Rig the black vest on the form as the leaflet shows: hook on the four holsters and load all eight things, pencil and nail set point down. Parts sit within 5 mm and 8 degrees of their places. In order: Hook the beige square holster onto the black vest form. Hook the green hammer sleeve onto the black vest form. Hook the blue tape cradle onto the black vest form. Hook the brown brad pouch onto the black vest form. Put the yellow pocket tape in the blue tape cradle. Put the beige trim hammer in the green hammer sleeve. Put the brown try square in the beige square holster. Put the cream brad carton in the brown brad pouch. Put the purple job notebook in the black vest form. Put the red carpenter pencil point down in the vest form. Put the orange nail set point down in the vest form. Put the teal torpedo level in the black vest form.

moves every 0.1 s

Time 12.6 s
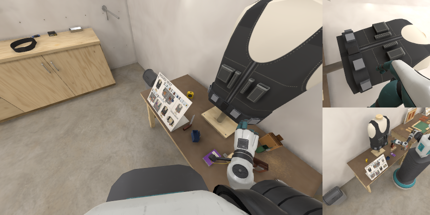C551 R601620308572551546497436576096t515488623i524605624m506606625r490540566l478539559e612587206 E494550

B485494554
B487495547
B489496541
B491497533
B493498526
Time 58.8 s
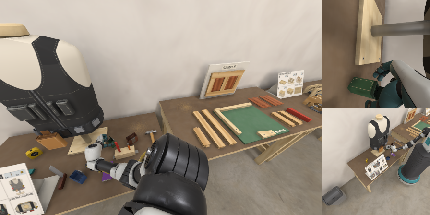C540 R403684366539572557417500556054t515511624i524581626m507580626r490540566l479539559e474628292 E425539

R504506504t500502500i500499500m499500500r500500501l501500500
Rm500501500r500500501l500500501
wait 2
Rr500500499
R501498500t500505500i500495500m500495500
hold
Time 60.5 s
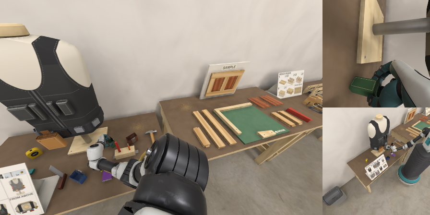C540 R403685367539572557417500556031t516523624i523569625m506569625r490540563l479539557e474628293 E425539

R500493499t502528492i498484496r500500497
R500485499r500500497l500500498
R501478498499500502500r500500497l500500498
R502475496498500505500
R502473491496500509500t502528491r500501497l500501498
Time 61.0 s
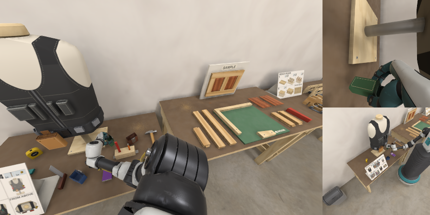C540 R403677366535575556417497556031t515523624i523569626m506569625r490540559l479540554e477630293 E425539

R502474484493500513500
R501474477490499515500
R501475472489499515500r499501499l500501498
R499474469488498515500
R497473468487498514500
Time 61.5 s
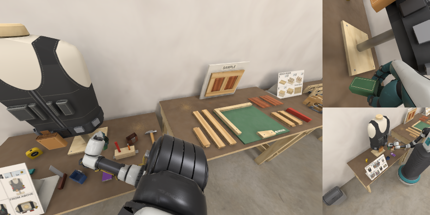C540 R402664353511591540418486555031t515523624i523569626m506569625r490541557l478541551e488635289 E425539

R495472469486497513500i499484495r500502499
R493472470486496512500
R491471471485496511500
R489470472484496510500
R488469473484495510500
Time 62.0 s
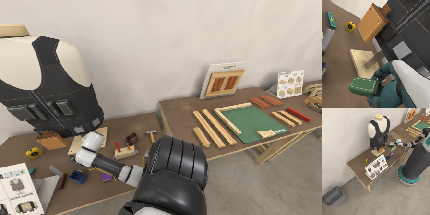C540 R397650337490598514417484554031t515523624i524568626m506569625r490543556l478541551e491635288 E425539

R487468473484495510500
R487467472484494509500
R486467472483494508500
R486466472483494508500
R485465472483493508500
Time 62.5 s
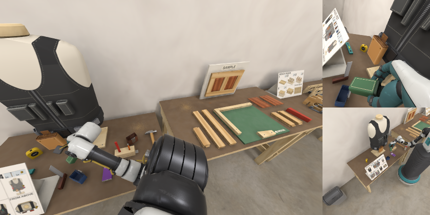C540 R390634321475595483414486549031t514523624i524568626m506569625r490543556l478541551e487634292 E425539

R486467473484493507500
R486468475484493506500
R488471477486494505500
R490476481489495503500
R494484486492497502500
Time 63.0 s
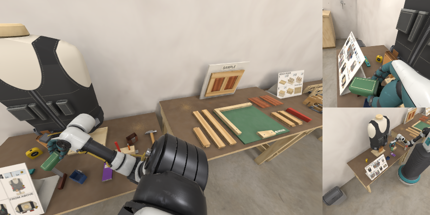C540 R383619309470586458410490543031t514523624i524568626m506569625r490543556l478541551e480630296 E425539

R497491493
hold
hold
hold
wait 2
B503503500
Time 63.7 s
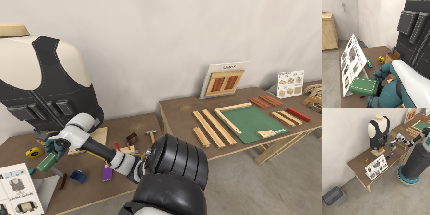C540 R383619308470585456410490543031t514523624i524568626m506569625r490543556l478541551e479630296 E425539

B508507500
B515511500
B521516500
B526521500
B531525500
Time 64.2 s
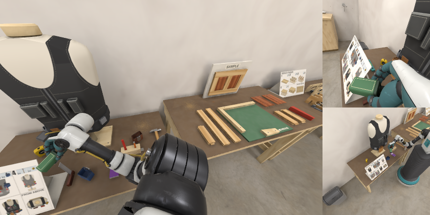C540 R382618308470585456410490543031t514523624i524568626m506569625r490543556l478541551e480630296 E425539

Rt504528491 B537528500
B540531500
B543534500
B546536499
B548537500
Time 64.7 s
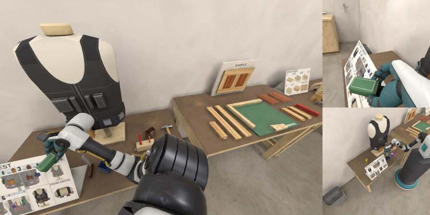C540 R383618308470585456410490543031t515523624i524568626m506569625r490543556l478541551e481630297 E425539

B549539500
B549539500
B550539500
B548537500
B546536499
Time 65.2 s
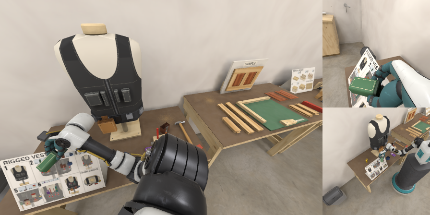C540 R383619308470585456410490543031t515523624i524568626m506569625r490543556l478541551e482630298 E425539

B544534500
B541532500
B537529500
B533526500
B528522500
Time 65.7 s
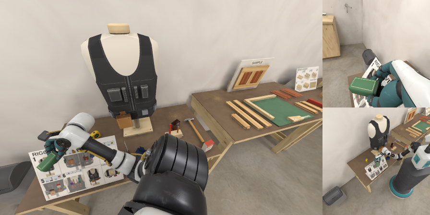C540 R383619308470585456410490543031t515523624i524568626m506569625r490543556l478541551e482630298 E425539

B522518500
B516513500
B510508500
hold
hold
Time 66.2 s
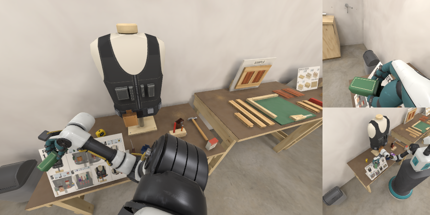C540 R384619308470585456410490543031t515523624i524568626m506569625r490543556l478541551e480630297 E425539

hold
hold
hold
R503497507504501499500
R509494518508503497500
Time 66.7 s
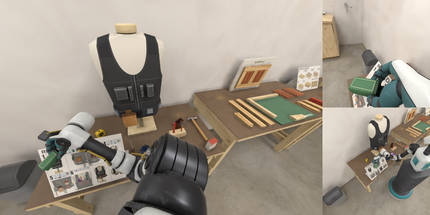C540 R384618311470587460410490543031t515523624i524568626m506569625r490543556l478541551e479629297 E425539

R514492529511505495500
R516491535514506494500
R518490539516506493500
R519490539517507493500
R519490540517507492500
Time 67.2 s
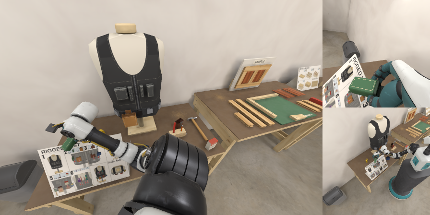C540 R393615331478597487415487550031t515523624i524568626m506569625r490543556l478541551e480626307 E425539

R518491539516506491500
R517491538516506490500
R517492538516506490500
R517493538516506489500
R517494536516506489500
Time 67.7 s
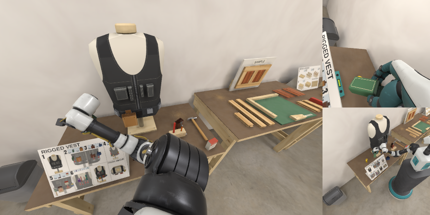C540 R402612354496599516418487556031t515523624i524568626m506569625r490543556l478541551e480621314 E425539

R516494535516505488500
R516495535515505487500
R515496534514505487500
R515498532514504487500
R515499531514504486500
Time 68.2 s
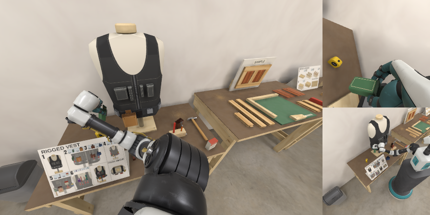C540 R411610373520589541420491559031t515523624i524568626m506569625r490543556l478541551e478618317 E425539

R513501528512504485500
R511503522510503486500
R509504517509502488500
R507504511507501491500
R505504507505501493500
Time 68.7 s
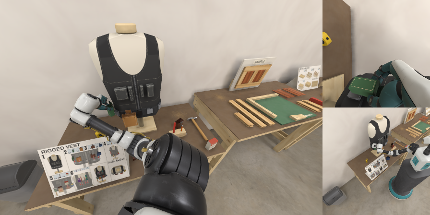C540 R416612384540575552421498562031t515523624i524568626m506569625r490543556l478541551e476617317 E425539

hold
R501499499501500498500
hold
hold
hold
R501499500
